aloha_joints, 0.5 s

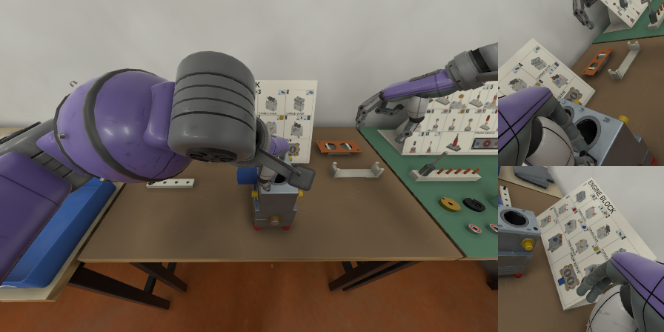R joints 105 69 -54 94 100 -78 -21, 529 -317 1043, 0 0 -100, 71 71 0, 71, tips 15 4 124, 24 89 125, 6 89 125, -10 40 66. L joints 108 24 -68 133 56 -98 68, 399 -40 1005, 2 -2 -100, -86 50 -3, 0, tips 15 -37 124, 16 -56 125, 7 -45 63, -10 -43 55. Torso joints 384. Base. Head 0 45. Camera 182 0 1266, 71 0 -71, 0 -100 0
[1.888, 0.418, -1.185, 2.323, 0.976, -1.707, 1.190, 0.00, 0.015, -0.037, 0.124, 0.016, -0.056, 0.125, 0.007, -0.045, 0.063, -0.010, -0.043, 0.055, 1.834, 1.208, -0.940, 1.638, 1.744, -1.362, -0.375, 0.73, 0.015, 0.004, 0.124, 0.024, 0.089, 0.125, 0.006, 0.089, 0.125, -0.010, 0.040, 0.066, 0.384, 0.000, 0.000, 0.000, 0.000, 0.785]

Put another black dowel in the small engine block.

[1.870, 0.424, -1.200, 2.327, 0.951, -1.696, 1.188, 0.00, 0.016, -0.049, 0.119, 0.018, -0.044, 0.121, 0.007, -0.045, 0.063, -0.010, -0.042, 0.056, 1.835, 1.207, -0.940, 1.637, 1.744, -1.362, -0.376, 0.74, 0.015, 0.003, 0.124, 0.024, 0.090, 0.125, 0.006, 0.089, 0.125, -0.010, 0.040, 0.066, 0.384, 0.000, 0.000, 0.000, 0.000, 0.783]
